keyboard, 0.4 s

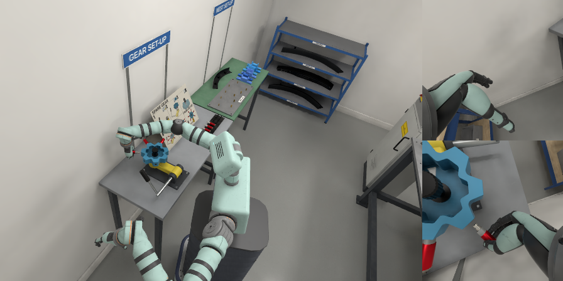R -286 1173 1037, 3 71 71, 0 71 -71, 13, tips 12 30 104, 17 55 105, 2 55 106. L -229 1057 435, 0 100 0, 99 0 -12, 81, tips 13 10 103, 18 -89 104, 3 -89 105. Base. Camera 1301, 11 69 71, 99 -15 0

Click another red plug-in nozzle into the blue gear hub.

R> d1 w1 x13
